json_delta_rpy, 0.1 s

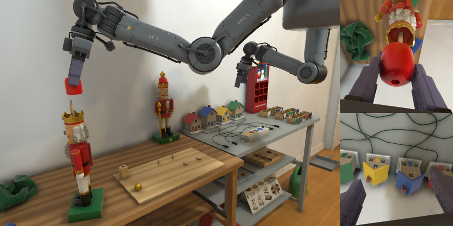R 398 -299 308, 27 -8 -96, -4 99 -9, 94. L 526 669 445, 15 31 -94, -91 42 -1, 46. Base. Camera -140 1022 520, 62 -74 -27, -78 -63 -5

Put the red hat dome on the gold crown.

{"left": {"position": {"x": 1.4, "y": 3.7, "z": -4.4}, "rotation": {"roll": -0.2, "pitch": -0.4, "yaw": 0.4}, "grip": 0.39}}
